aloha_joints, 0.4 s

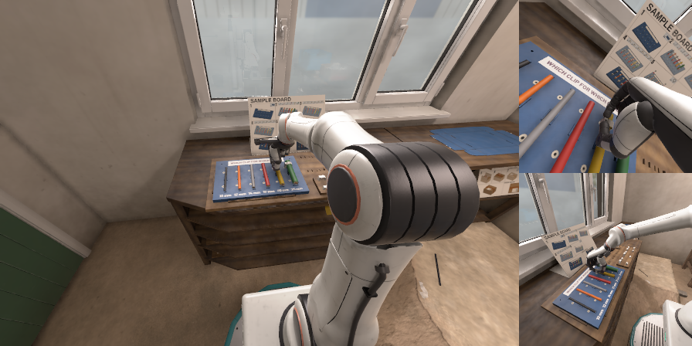R joints 3 5 108 -6 38 -15, 645 1 51, -5 0 -100, 100 0 -5, 1, tips 24 50 155, 26 81 157, 9 64 89, -14 60 79, -31 60 72. Torso joints 284. Base. Head -7 42. Camera 24 146 578, 74 -9 -67, -12 -99 0
[0.047, 0.089, 1.886, -0.111, 0.660, -0.259, 0.01, 0.024, 0.050, 0.155, 0.026, 0.081, 0.157, 0.009, 0.064, 0.089, -0.014, 0.060, 0.079, -0.031, 0.060, 0.072, 0.284, 0.000, 0.000, 0.000, -0.122, 0.733]

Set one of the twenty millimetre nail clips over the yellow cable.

[0.047, 0.089, 1.886, -0.111, 0.660, -0.259, 0.05, 0.025, 0.046, 0.154, 0.025, 0.086, 0.157, 0.009, 0.064, 0.089, -0.014, 0.061, 0.079, -0.031, 0.060, 0.073, 0.284, 0.000, 0.000, 0.000, -0.122, 0.732]
